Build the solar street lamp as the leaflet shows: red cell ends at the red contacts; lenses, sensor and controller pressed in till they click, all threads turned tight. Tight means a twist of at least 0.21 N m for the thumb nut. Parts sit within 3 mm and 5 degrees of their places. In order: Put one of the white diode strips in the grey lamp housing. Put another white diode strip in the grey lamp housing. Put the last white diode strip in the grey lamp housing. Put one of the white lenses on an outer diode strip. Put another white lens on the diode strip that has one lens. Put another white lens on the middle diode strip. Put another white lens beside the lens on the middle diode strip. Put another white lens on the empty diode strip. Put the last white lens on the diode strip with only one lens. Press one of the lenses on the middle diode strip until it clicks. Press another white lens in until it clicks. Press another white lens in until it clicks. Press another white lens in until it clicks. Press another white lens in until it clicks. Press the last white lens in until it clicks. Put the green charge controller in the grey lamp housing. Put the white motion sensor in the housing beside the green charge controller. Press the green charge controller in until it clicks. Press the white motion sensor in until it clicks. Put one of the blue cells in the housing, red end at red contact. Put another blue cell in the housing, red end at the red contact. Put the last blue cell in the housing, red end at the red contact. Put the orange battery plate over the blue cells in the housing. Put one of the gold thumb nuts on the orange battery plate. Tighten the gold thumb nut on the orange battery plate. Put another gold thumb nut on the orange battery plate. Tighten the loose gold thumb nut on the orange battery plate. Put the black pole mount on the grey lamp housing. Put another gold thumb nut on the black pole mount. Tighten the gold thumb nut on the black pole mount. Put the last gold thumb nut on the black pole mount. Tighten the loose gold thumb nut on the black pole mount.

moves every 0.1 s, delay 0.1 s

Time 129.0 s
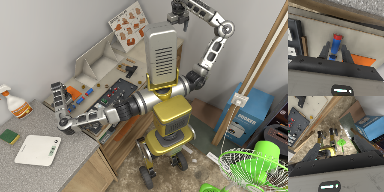C552 R539668495500600500590500543110e597647468 L357768436500600500418500557037e389714371

hold
hold
hold
L500500500500500500463
hold
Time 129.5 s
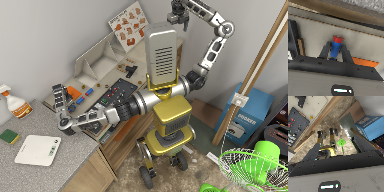C552 R539668495500600500590500543110e597647468 L357770436500600500418500557025e389714371

hold
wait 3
L500490500
L503479501500502500500
L516469504500510500500
L533466508500520500500
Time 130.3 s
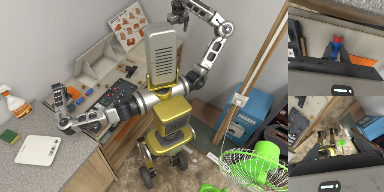C552 R539668495500600500590500543110e597647469 L359763437500600500422500562025e389712370

L548471511500529500500
L558480513500534500500e499496503
L562488514500537500500e499500509
L564492515500539499500e499506517
L564496516500539499500e499508523
